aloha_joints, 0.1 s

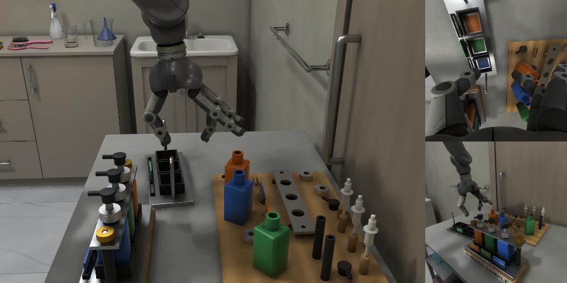R joints -35 28 4 110 -19 42 24, 489 323 141, 11 3 -99, 98 18 12, 67, tips 0 -46 176, 30 122 159, 0 44 178, -30 122 159. Torso joints 833. Camera 748 -539 537, -20 89 -42, 98 22 0
[-0.609, 0.489, 0.073, 1.923, -0.327, 0.730, 0.411, 0.44, 0.000, -0.046, 0.176, 0.030, 0.122, 0.159, 0.000, 0.044, 0.178, -0.030, 0.122, 0.159, 0.833]

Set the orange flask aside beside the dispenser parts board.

[-0.540, 0.595, 0.049, 1.704, -0.317, 0.925, 0.351, 0.46, 0.000, -0.047, 0.176, 0.030, 0.125, 0.156, 0.000, 0.046, 0.178, -0.030, 0.125, 0.156, 0.833]
